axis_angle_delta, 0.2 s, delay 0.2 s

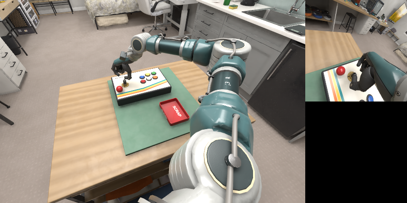R 539 -457 120, 1 13 -99, 100 8 2, 18, tips 17 23 106, 17 69 108, 6 43 74, -10 41 66, -21 39 59. Head -56 47. Camera 96 -72 557, 37 -56 -74, -83 -55 0

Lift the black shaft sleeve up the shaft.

position: 0.2 -1.0 -0.8; rotation: 0.16 0.06 -0.99 14.7; gripper: 1.7; thumb: 0.0 0.1 0.0; index: 0.0 0.0 0.0; middle: 0.0 0.1 0.0; ring: 0.0 -0.1 0.0; little: 0.0 0.0 0.0
